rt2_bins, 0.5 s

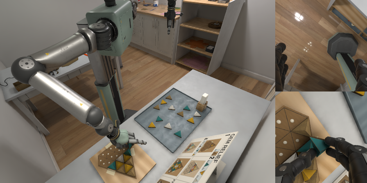R 276 -544 933, 30 20 -93, 84 40 36, 17, tips 0 -18 145, 23 16 147, 0 17 146, -23 85 141. L 366 422 1195, 0 0 -100, 0 -100 0, 126, tips 0 76 145, 23 -74 147, 0 -74 147, -23 -74 147. Base. Camera 465 -870 1653, -24 69 -68, 96 26 -7

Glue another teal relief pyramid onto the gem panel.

0 103 116 118 134 118 110 252 128 128 128 128 128 128 128 128 128 128 127 129 128 128 128 128 128 128 0 128 128 128 128 128 128 128 128 128 128 128 128 128 128 128
